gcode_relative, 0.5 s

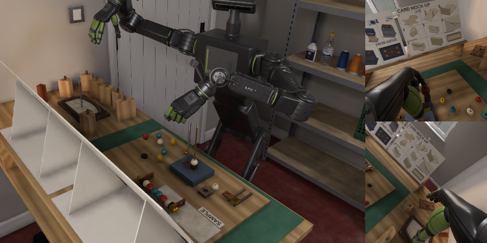R 418 -365 401, 0 0 -100, 100 0 0, 96, tips 15 -12 123, 21 106 124, 4 106 125, -13 107 122, -28 104 102. L 519 76 225, -6 -43 -90, -99 17 -1, 9, tips 18 -30 106, 18 -62 108, 7 -45 62, -10 -42 56, -22 -42 51. Base. Camera 1345 712 817, -70 -51 -50, -61 79 5

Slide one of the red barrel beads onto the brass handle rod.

T1 G91 G1 X-0.2 Y0.6 Z0.3
T2 G91 G1 X-17.7 Y77.5 Z12.0 A0.0 B0.0 C0.0 S0.0
